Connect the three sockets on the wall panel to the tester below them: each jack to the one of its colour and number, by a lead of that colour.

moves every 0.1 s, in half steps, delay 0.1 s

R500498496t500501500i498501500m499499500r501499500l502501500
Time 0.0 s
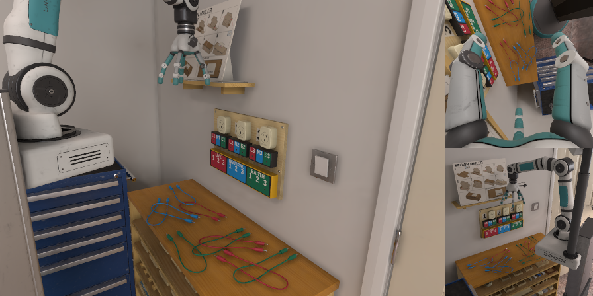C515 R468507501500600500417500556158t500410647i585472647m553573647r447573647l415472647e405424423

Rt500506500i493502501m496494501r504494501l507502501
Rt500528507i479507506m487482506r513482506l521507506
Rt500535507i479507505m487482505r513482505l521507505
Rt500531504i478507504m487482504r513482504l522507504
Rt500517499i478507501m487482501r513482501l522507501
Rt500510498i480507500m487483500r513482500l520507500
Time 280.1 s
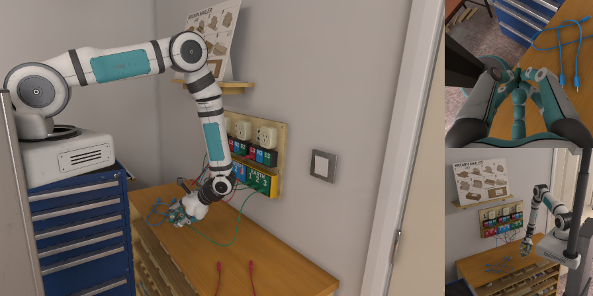C515 R462626476437571532577557527015t500482647i517495647m504508643r512483593l490498644e474484444

R533452490502558502500
R535452488500562500500
R535450490500562500500
R537448490500562500500
R539446490498562498500
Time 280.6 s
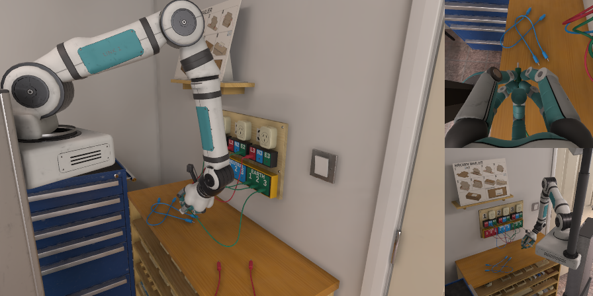C515 R473612474465570562579558480015t500482647i517495647m504508643r512483593l490498644e472469430

R543444489496562498500
R546440491496562496500
R548436491496562494500
R550432491496562494500
R552430493498560494500
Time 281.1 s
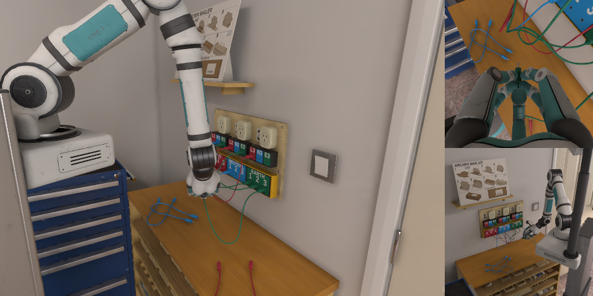C515 R488596472507574567555553436015t500482647i517495647m504508643r512483593l490498644e459451425

R554430493498560494500
R556430493500560494500
R556428493504558494500
R556430491506556494500
R556432493508556496500
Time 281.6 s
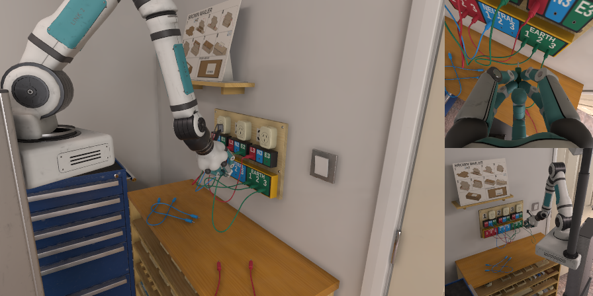C515 R503578470542572555520552417015t500482647i517495647m504508643r512483593l490498644e445439425

R562442498512552497500
R568456504512546499500
R565484512510534499500
R551506517506518500500
R535516514502508500500
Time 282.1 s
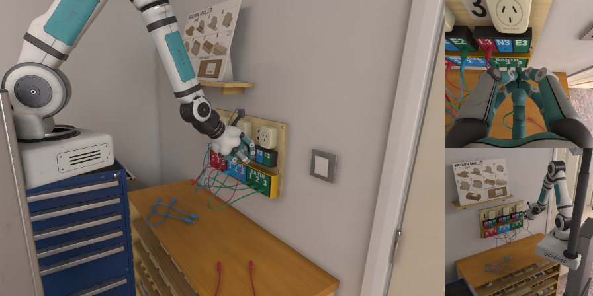C515 R520568471562567541487560421015t500482647i517495647m504508643r512483593l490498644e438435428

R521512509
R508508505
R504504504
R504504502500500498500
R506504502
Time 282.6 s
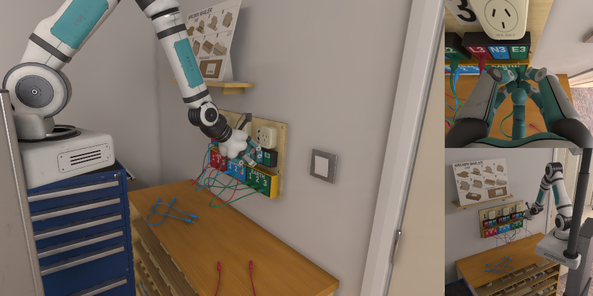C515 R525571474563567539485560421015t500482647i517495647m504508643r512483593l490498644e443439431

hold
hold
hold
hold
hold
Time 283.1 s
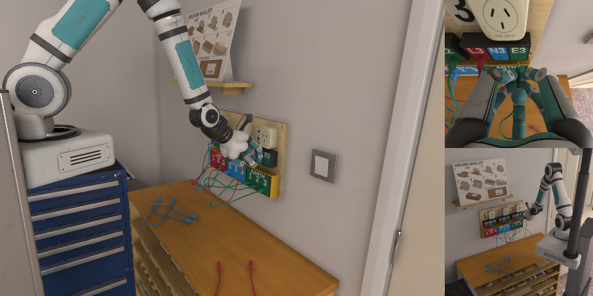C515 R526572474563567539486560421015t500482647i517495647m504508643r512483593l490498644e444439432

hold
hold
R502500500498500504500
R506502502497498508500
R508500503497498508500
R508500503496500506500
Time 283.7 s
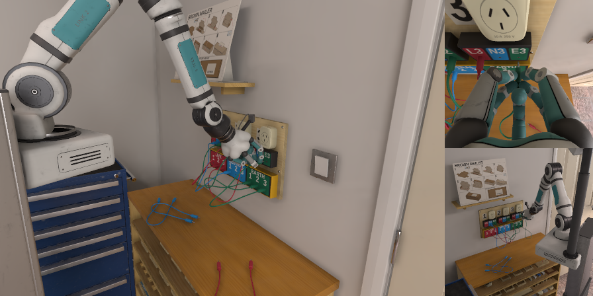C515 R527572475560570539484558420015t500482647i517495647m504508643r512483593l490498644e444439432

R508498503
R508498503
R508496503
R506496504
R506494504
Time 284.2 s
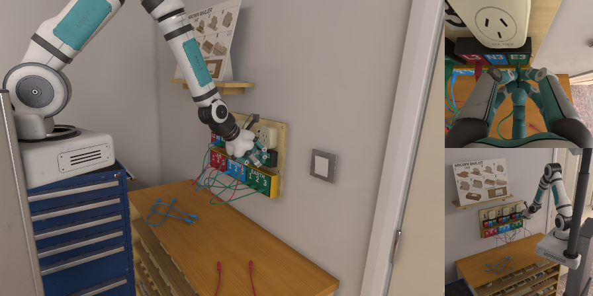C515 R530572477559572538483557419015t500482647i517495647m504508643r512483593l490498644e445440432

R506494504
hold
hold
hold
R508494503
R514492507
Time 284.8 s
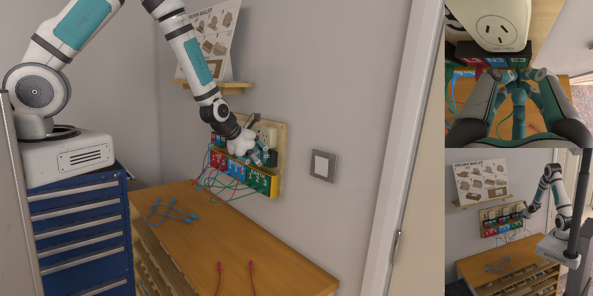C515 R530572477559572538482557419016t500482647i517495647m503509643r512483593l489499644e445440433

R517492509
R517490511
R519490511
R523490513
R527492516m498489495l510498496
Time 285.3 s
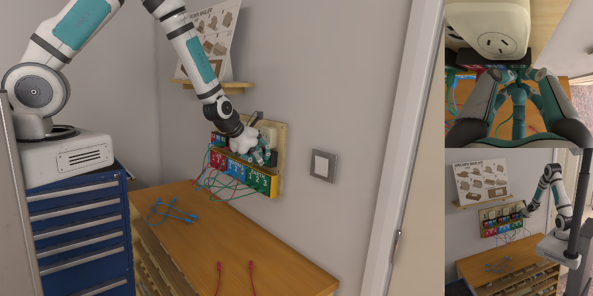C515 R533571478558572537482556419018t500482647i517495647m500513644r512483593l486503644e445441433

R529492518
R525494514
R521498513
R510502507m500487494l512496495
R502504500
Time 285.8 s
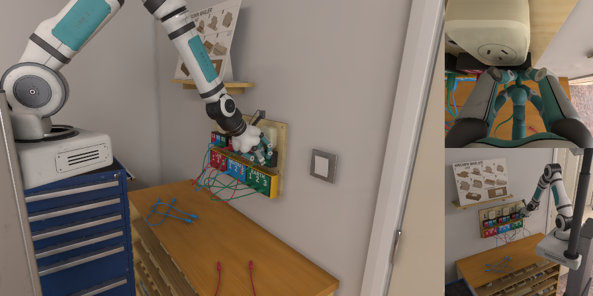C515 R534570479558573537482556419020t500482647i517495647m498516644r512483593l484506644e446441433

R496504496
R494502494
R494498496m496492495l508501496
Rl507503496
Rm492493494
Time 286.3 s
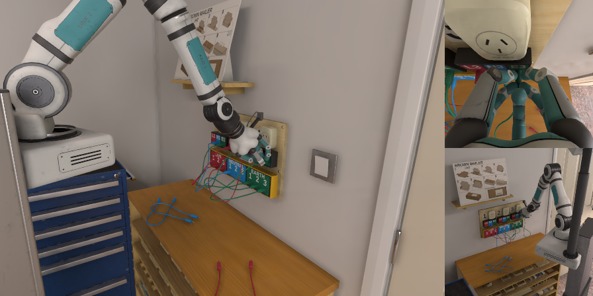C515 R533571479559572537482556419017t500482647i517495647m502510644r512483593l488500644e445441433

R498498498m491492493
Rm503504499l493498500
Rm506507500l491497500
Rl491497500
Rm507506502l496497501
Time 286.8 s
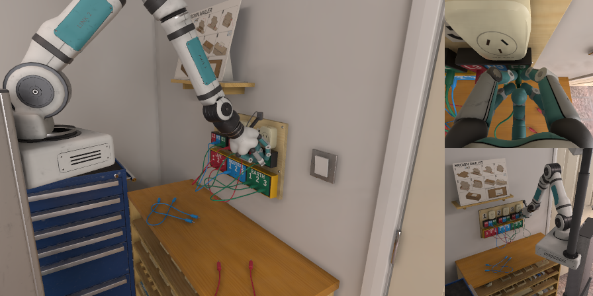C515 R533571479559571538483557419020t500482647i517495647m505514643r512483593l482499643e445441433

Rm503500502l502498502
Rm502497503l505498502
Rl504499502
Rm500497501l503499501
hold
